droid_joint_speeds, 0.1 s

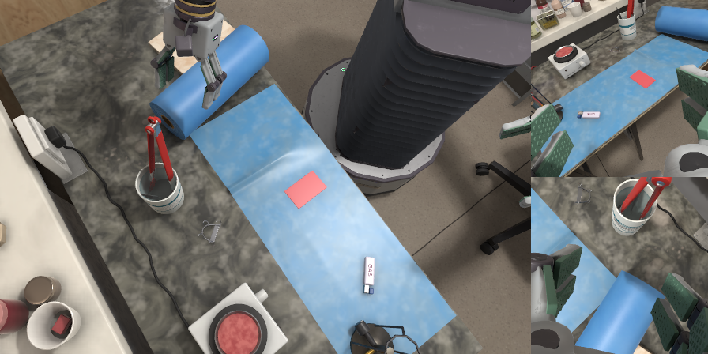R joints -19 76 43 112 -105 95 24, 492 -573 236, 39 -9 -92, -23 -97 0, 85. L joints 52 38 -36 115 -92 68 -12, 549 6 287, 23 -83 -50, -95 -30 6, 112. Torso joints 214. Camera 859 -396 847, -34 0 -94, -19 98 7

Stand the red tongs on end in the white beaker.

done
